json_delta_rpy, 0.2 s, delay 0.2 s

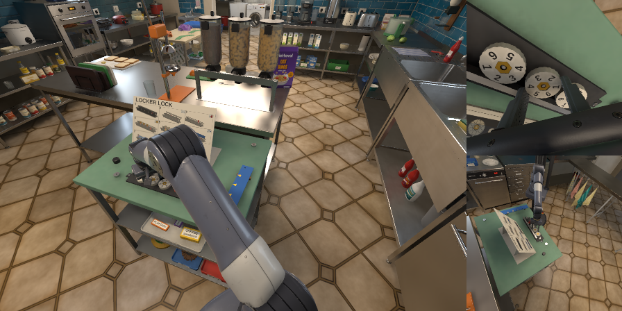R 694 191 35, 30 5 -95, -14 99 1, 50. Base. Camera 18 119 693, 67 -31 -67, -42 -91 0

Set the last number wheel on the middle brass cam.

{"arm": {"position": {"x": 0.3, "y": -0.1, "z": 0.0}, "rotation": {"roll": -0.3, "pitch": -0.4, "yaw": 0.0}, "grip": 0.59}}
